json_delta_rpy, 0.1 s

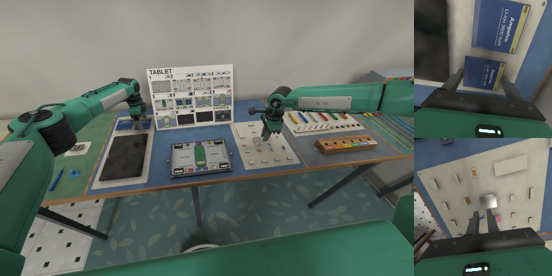R 581 -349 43, 0 0 -100, 100 -6 0, 18. L 804 245 14, 0 0 -100, 100 -2 0, 90. Base. Camera 132 -12 574, 67 -10 -74, -14 -99 0

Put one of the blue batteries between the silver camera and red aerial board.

{"left": {"position": {"x": -0.9, "y": 0.1, "z": 3.9}, "grip": 0.80}}
